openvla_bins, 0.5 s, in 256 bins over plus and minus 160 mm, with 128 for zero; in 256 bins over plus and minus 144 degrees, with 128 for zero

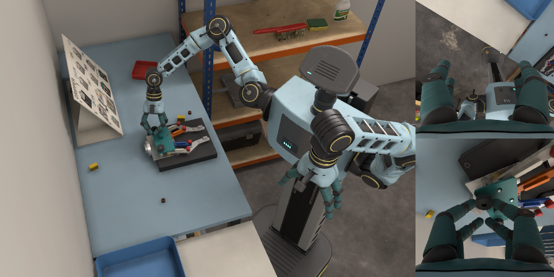R -215 -33 1702, -5 90 43, 100 7 -3, 24, tips 18 -21 132, 19 19 131, -19 8 128, -19 -10 128. L 241 129 1006, -2 65 76, -74 -52 42, 112, tips 19 66 131, 19 -66 131, -19 -66 131, -19 66 131. Base. Camera 1375, 2 -65 -76

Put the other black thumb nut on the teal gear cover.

134 127 127 129 109 106 82 129 122 128 128 135 129 128 141 130 128 117 130 128 128 128 128 128 128 255 128 128 128 128 128 128 128 128 128 128 128 128 128 128 128
